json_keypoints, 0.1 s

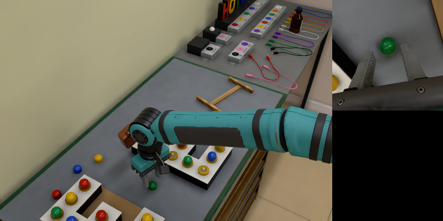R 766 106 52, 0 0 -100, 19 98 0, 41. Camera 309 613 927, 46 -59 -66, -80 -60 -2
{"arm": {"points": [765.8, 106.1, 172.3, 760.3, 75.9, 52.3, 771.7, 136.2, 52.3]}}

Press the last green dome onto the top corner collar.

{"arm": {"points": [764.7, 106.9, 164.0, 759.2, 76.8, 44.0, 770.6, 137.0, 44.0]}}
